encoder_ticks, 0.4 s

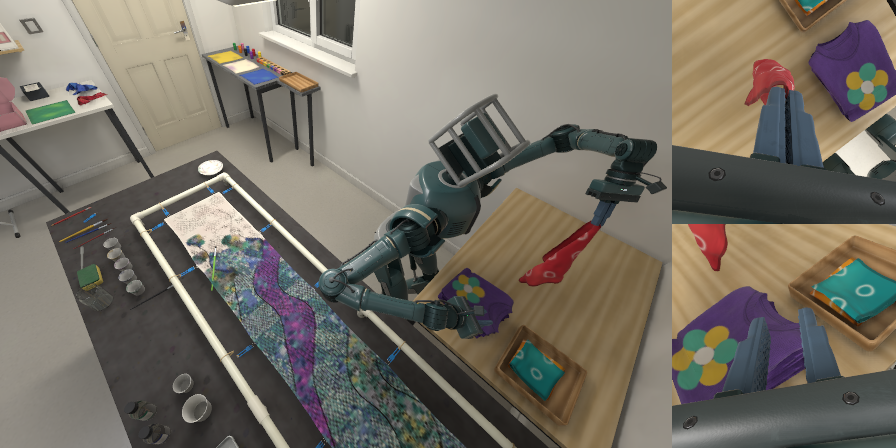R joints 126 111 -125 136 -60 41 -43, 362 -246 1018, 53 75 -40, 82 -58 1, 24. L joints 134 43 -92 94 122 -89 8, 438 135 1236, 27 -32 -91, -76 -65 0, 2. Torso joints 353. Base. Camera 248 -818 1830, -44 47 -76, 70 71 3
3480,3309,624,3593,1360,2509,1559,24,3568,2533,996,3117,3439,1039,2138,2,353,0,0,2048

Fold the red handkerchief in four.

3480,3309,624,3593,1360,2509,1559,24,3568,2533,996,3117,3439,1039,2138,3,353,0,0,2048
